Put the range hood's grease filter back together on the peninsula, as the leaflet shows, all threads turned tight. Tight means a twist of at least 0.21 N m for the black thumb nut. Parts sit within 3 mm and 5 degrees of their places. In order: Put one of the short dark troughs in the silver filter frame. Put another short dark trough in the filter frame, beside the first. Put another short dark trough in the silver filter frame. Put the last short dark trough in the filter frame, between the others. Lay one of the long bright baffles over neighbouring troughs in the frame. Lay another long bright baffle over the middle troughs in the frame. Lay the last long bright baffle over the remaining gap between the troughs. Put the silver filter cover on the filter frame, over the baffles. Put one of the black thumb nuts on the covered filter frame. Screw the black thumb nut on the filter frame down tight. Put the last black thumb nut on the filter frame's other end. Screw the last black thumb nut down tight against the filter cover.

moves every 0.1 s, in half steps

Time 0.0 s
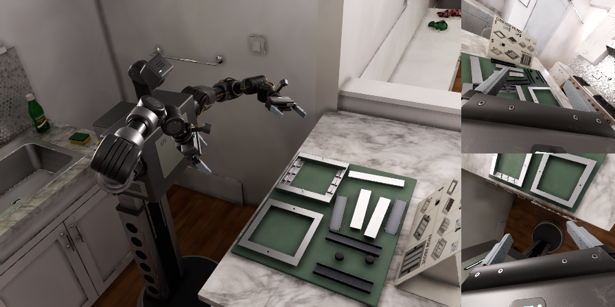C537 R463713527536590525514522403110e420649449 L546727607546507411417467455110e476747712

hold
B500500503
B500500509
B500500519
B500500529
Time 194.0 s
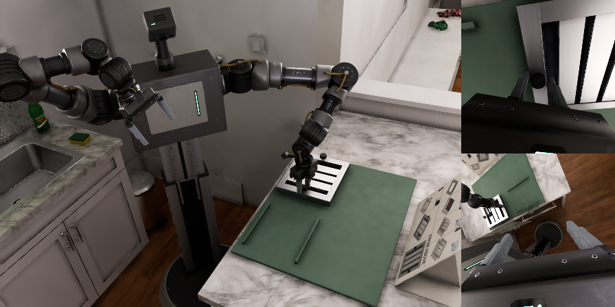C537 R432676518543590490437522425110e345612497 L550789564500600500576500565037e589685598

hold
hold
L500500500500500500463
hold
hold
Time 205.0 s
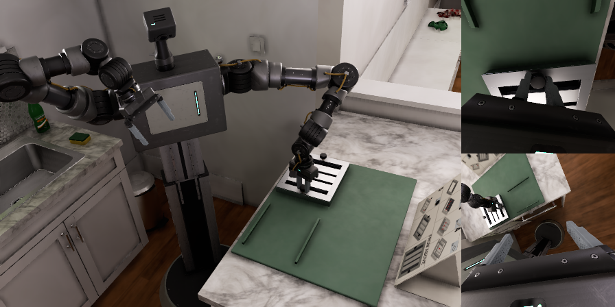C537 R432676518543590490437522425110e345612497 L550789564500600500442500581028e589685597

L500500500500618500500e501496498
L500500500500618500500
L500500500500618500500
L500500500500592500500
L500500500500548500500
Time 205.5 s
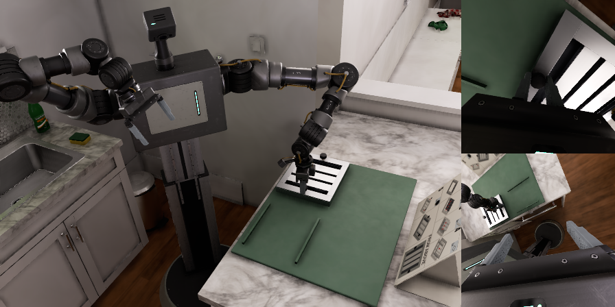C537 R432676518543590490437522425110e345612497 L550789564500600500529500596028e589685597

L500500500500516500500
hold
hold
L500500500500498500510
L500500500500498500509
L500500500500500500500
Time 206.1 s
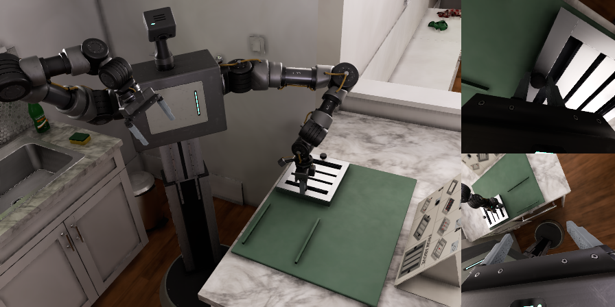C537 R432676518543590490437522425110e345612497 L550789564500600500531500595037e589685597

hold
L500498500500492500500
L500498500500454500500
L500500500500412500500e503496499
L500500500500390500500
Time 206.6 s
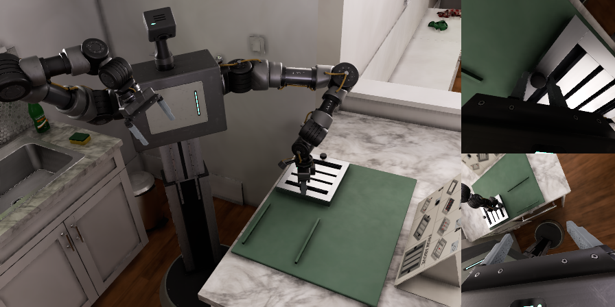C537 R432676518543590490437522425110e345612497 L550789564500600500502500600037e589685597

L500500500500384500500
L499500502500382500500
L499500502500380500500
L498498499500382500500e501496496
L498500499500382500500
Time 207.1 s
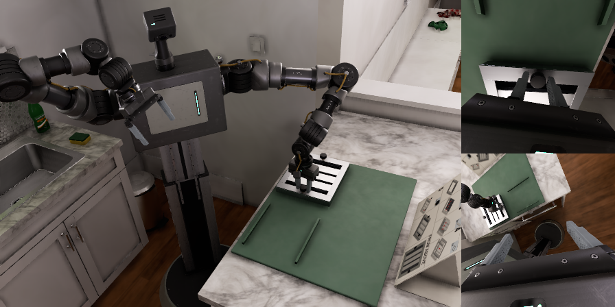C537 R432676518543590490437522425110e345612497 L550789564500600500416500554037e589685597

L501500498500382500500
L500500500500382500500
L500498500500382500500
L499500502500382500500e501496498
L499500502500382500500
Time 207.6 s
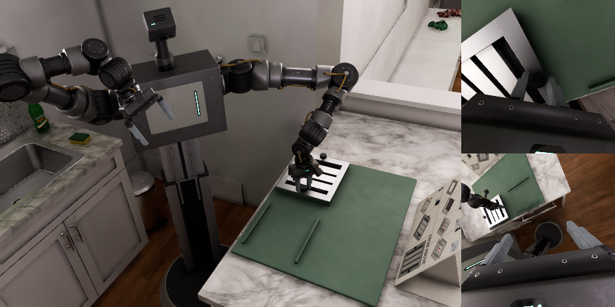C537 R432676518543590490437522425110e345612497 L550789564500600500410500456037e589685597

L500500500500382500500
L500500500500384500500
L500500500500384500500
L500500500500380500500e499500497
L500498500500382500500
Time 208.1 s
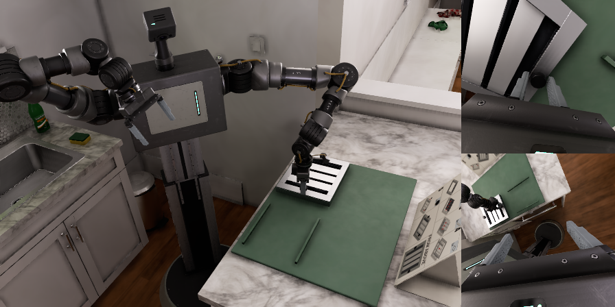C537 R432676518543590490437522425110e345612497 L550789564500600500491500400037e589686598

L501498498500382500500
L500500500500384500500
L500500500500382500500e501498498
L499500502500382500500
L498500499500382500500
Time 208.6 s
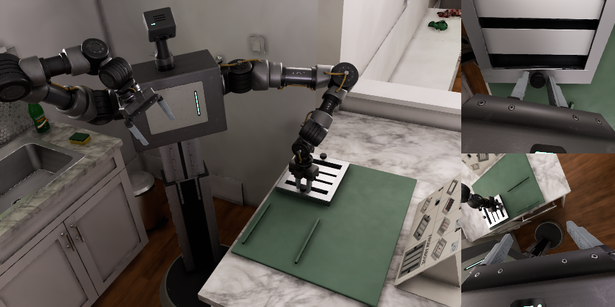C537 R432676518543590490437522425110e345612497 L550789564500600500581500442037e589685598

L498500499500382500500
L500498500500384500500e501498498
L500498500499382502500
L500500500499382502500
L499500502500390500500
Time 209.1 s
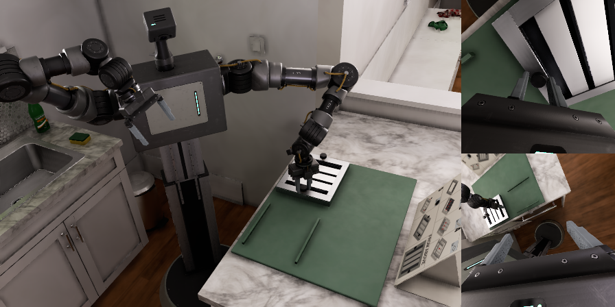C537 R432676518543590490437522425110e345612497 L550789564500600499592500540037e589686598

L499500502500428500500
L500500500500470500500
hold
hold
hold
L500500500500500500463
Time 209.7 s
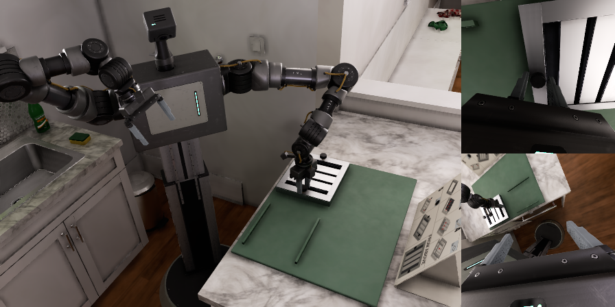C537 R432676518543590490437522425110e345612497 L550789564500600500575500567037e589686598

hold
hold
hold
hold
hold
L500498500500526500500e498494493
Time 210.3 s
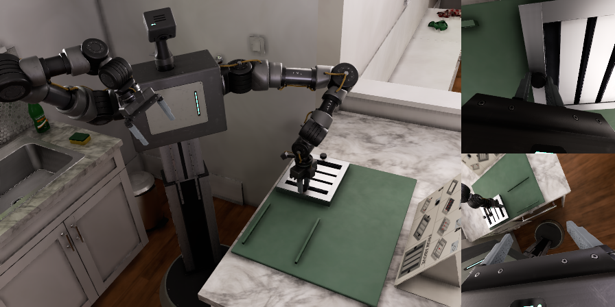C537 R432676518543590490437522425110e345612497 L550789564500600500575500566028e589686598

L500500500500568500500
L500500500500602500500
L500500500500616500500
L500500500500618500500
L500500500500618500500e498496493
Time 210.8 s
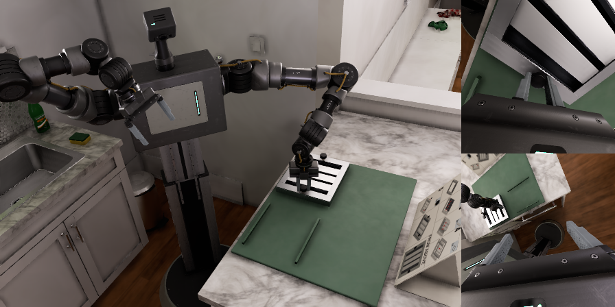C537 R432676518543590490437522425110e345612497 L550789564500600500598500482028e589686598

L500500500500618500500
L500500500500618500500
L500500500500618500500
L500500500500618500500
L500500500500620500500
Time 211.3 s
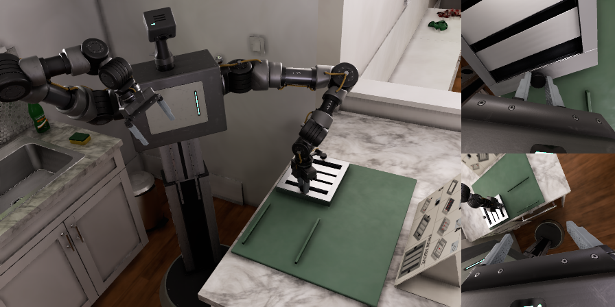C537 R432676518543590490437522425110e345612497 L550789564500600500535500406028e589686598

L500500500500620500500e501496496
L500500500498616499500
L500500500498618499500
L500500500498618499500
L500500500498618499500
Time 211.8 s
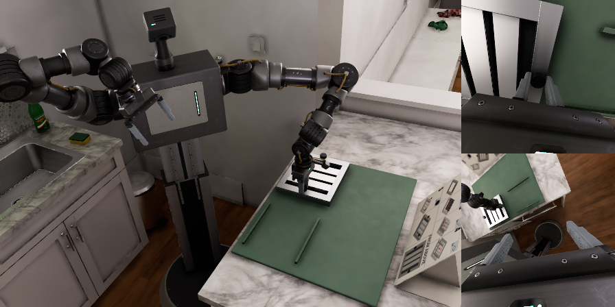C537 R432676518543590490437522425110e345612497 L550789564500600500437500422028e589686597

L500500500498618499500e499496497
L500500500500616500500
L500500500500616500500
L500500500500618500500
L500500500500618500500
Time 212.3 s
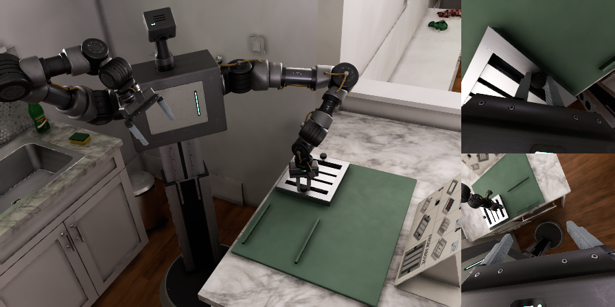C537 R432676518543590490437522425110e345612497 L550789564500600500401500512028e589685597

L500500500500618500500e501496498
L500500500500618500500
L500500500500620500500
L500500500500618500500
L500500500500618500500
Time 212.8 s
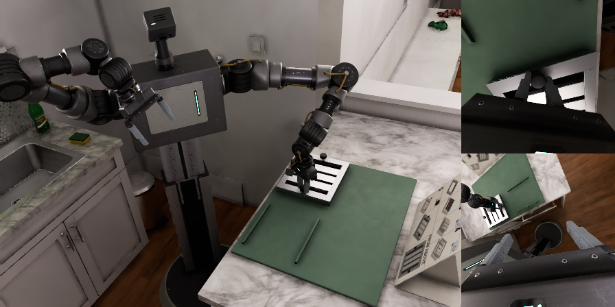C537 R432676518542590490437522425110e345612497 L550789564500600500459500591028e589685597

L500500500500618500500e501494496
L500500500500618500500
L500500500500592500500
L500498500500548500500
L500498500500516500500
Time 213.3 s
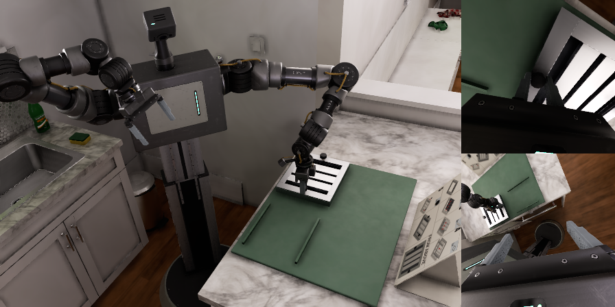C537 R432676518542590490437522425110e345612497 L550789564500600500531500595028e589685597

hold
hold
L500498500500498500510
L500498500500498500509
hold
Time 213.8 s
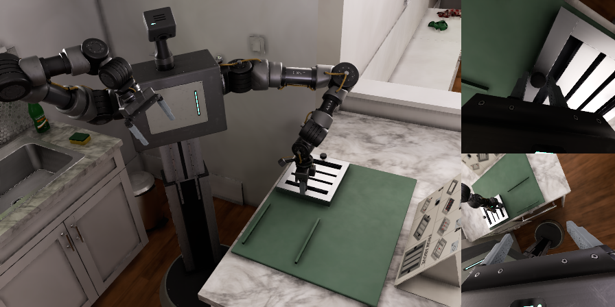C537 R432676518543590490437522425110e345612497 L550789564500600500531500595038e589685597

hold
L497500501500494500500
L497500501500458500500
L500500500500420500500
L500500500500398500500
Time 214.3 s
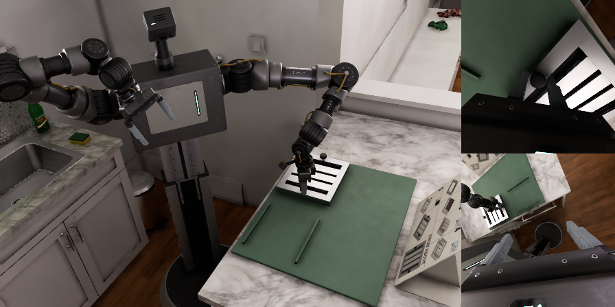C537 R432676518543590490437522425110e345612497 L550789564500600500495500600037e589685597

L500500500500392500500e501498498
L500500500500390500500
L501500498500392500500
L500498500500390500500
L499500502500392500500
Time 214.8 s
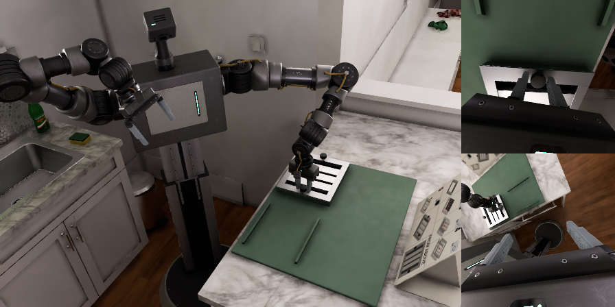C537 R432676518543590490437522425110e345612497 L550789564500600500416500554037e589685597

L499500502500390500500e500498500
L500500500500392500500
L499498497500392500500
L498500499500390500500
L500500500500390500500e500500500
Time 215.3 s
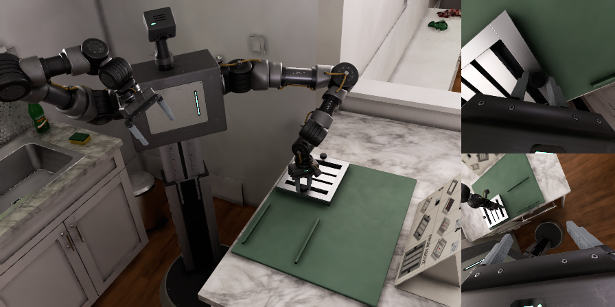C537 R432676518542590490437522425110e345612497 L550789564500600500407500462037e589685598

L500500500500390500500
L500498500500392500500
L500498500500392500500
L500500500500390500500e499500497
L500500500500392500500
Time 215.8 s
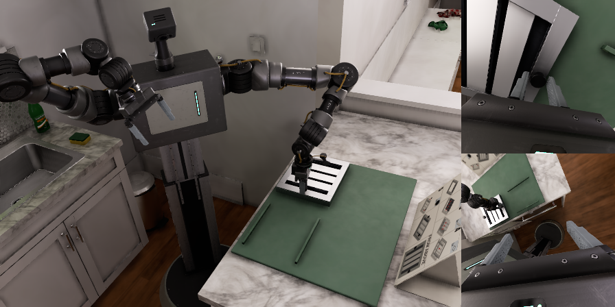C537 R432676518543590490437522425110e345612497 L550789564500600500477500403037e589685598

L500500500500392500500
L499500502502392501500e499498496
L500500500500392500500
L500498500500398500500
L500500500500432500500
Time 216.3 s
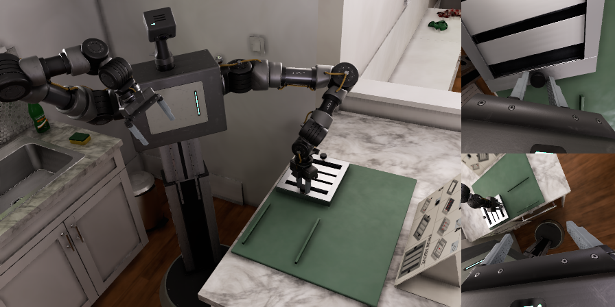C537 R432676518543590490437522425110e345612497 L550789564500600500562500422037e589685598

hold
hold
hold
L498498499500500500463
hold
L500500500
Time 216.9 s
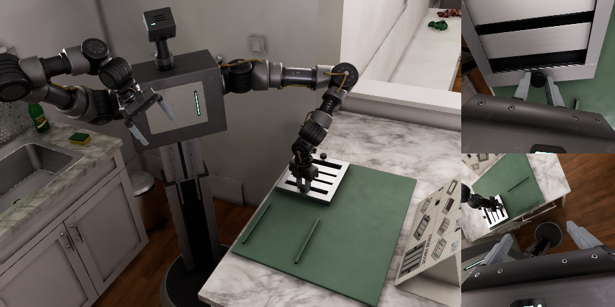C537 R432676518543590490437522425110e345612497 L550789564500600500567500426029e589685598

hold
L500500500500524500500
L500500500500566500500
L500500500500598500500e501494496
L500500500500612500500
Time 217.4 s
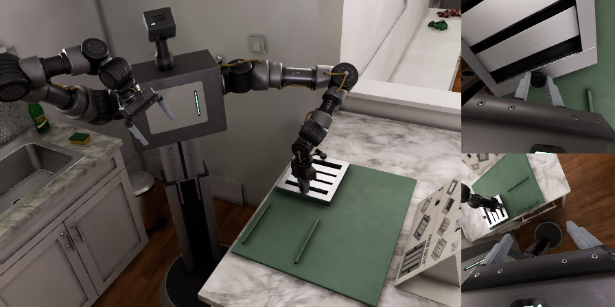C537 R432676518543590490437522425110e345612497 L550789564500600500534500406029e589685597

L500500500500612500500
L500500500500614500500
L500500500500614500500
L500500500500614500500
L500500500500612500500e501494496
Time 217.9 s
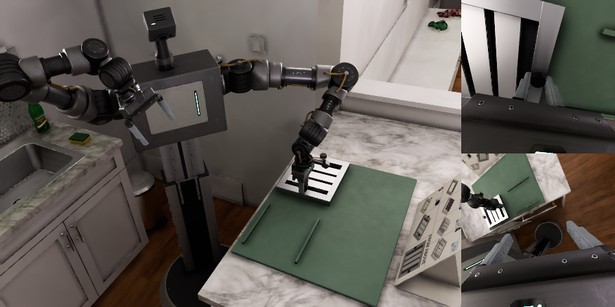C537 R432676518543590490437522425110e345612497 L550789564500600500440500420029e589685598

L500500500500612500500
L500500500500612500500
L500500500500614500500
L500500500500616500500
L500500500500614500500
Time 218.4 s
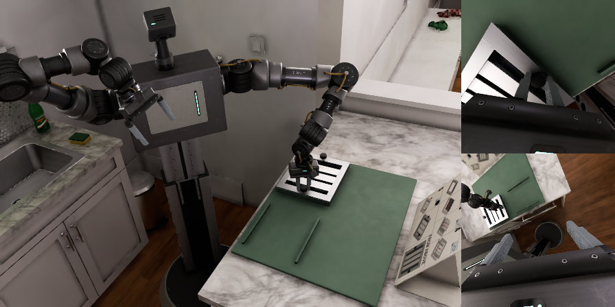C537 R432676518543590490437522425110e345612497 L550789564500600500400500505029e589685597

L500500500500614500500e503496499
L500500500500612500500
L500500500500590500500
L500500500500550500500
hold
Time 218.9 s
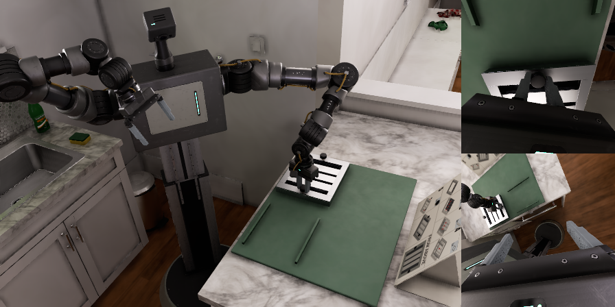C537 R432676518543590490437522425110e345612497 L550789564500600500433500574028e589685597

L500500500500504500500
hold
L500500500500504500512
hold
L500500500500502500500
hold
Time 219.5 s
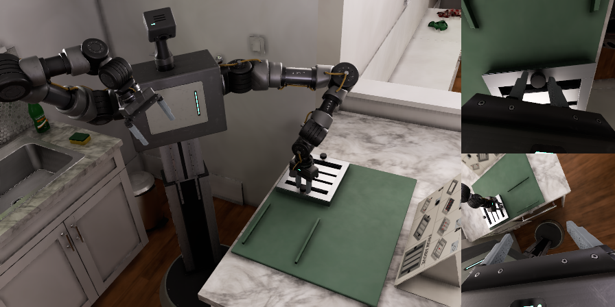C537 R432676518543590490437522425110e345612497 L550789564500600500434500576040e589685597

hold
hold
L498482499
L501466498498500499530
L515450488496500494500
L533444480493500489500
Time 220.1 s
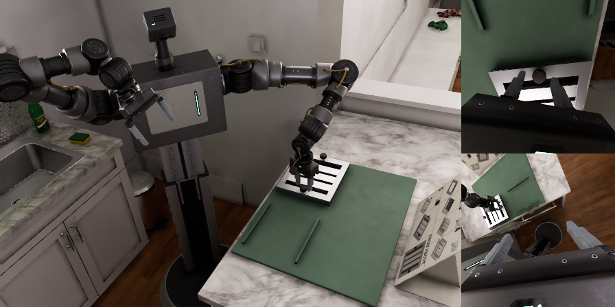C537 R432676518543590490437522425110e345612497 L551783563501600499435502576059e590683599

L553442466488500481500
L564446458484500475500
L566452454481500470500
L564456458479500469500
L559460460479500469500
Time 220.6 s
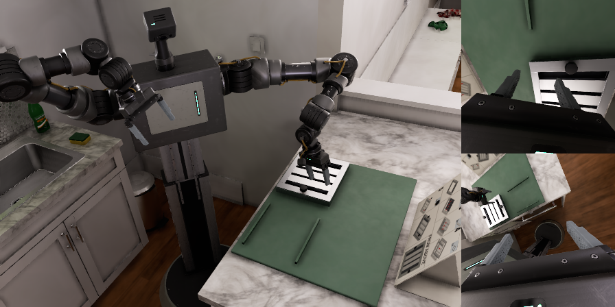C537 R432676518543590490437522425110e345612497 L566770553522596485438526574070e590678603

L559460462479500469500e499486496
L551466465481500470500e500492487
L545470470484500475500e500494494
L532478477488500481500e500498494
L525482484490500486500
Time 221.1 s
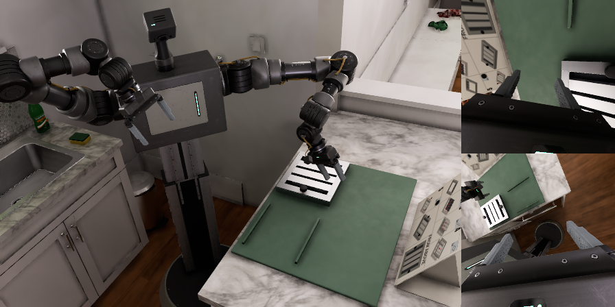C537 R432676518543590490437522425110e345612497 L578762545543585471446550568070e590677602

L516490491493500489500
L510494495
L505496498497500497500
L501498498
hold
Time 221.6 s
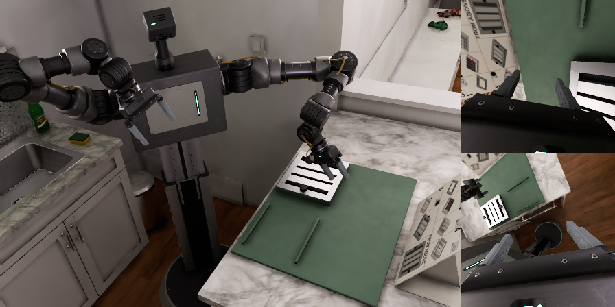C537 R432676518542590490437522425110e345612497 L580760544547582468449555566070e590677603

hold
L500500500
hold
hold
hold
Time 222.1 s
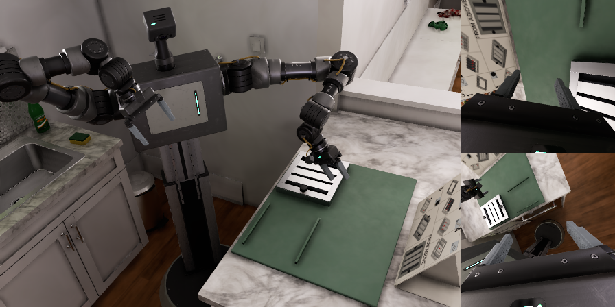C537 R432676518543590490437522425110e345612497 L580760544547582468449555566070e590677602

hold
hold
hold
hold
hold
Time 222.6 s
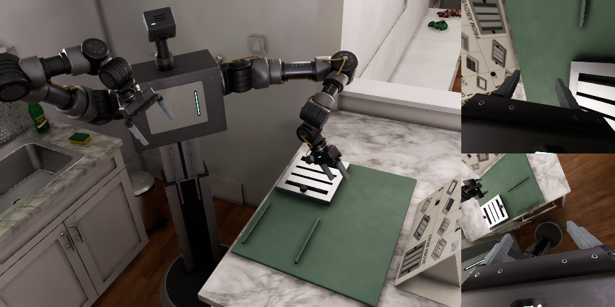C537 R432676518543590490437522425110e345612497 L580760544547582468449555566070e590677602

done
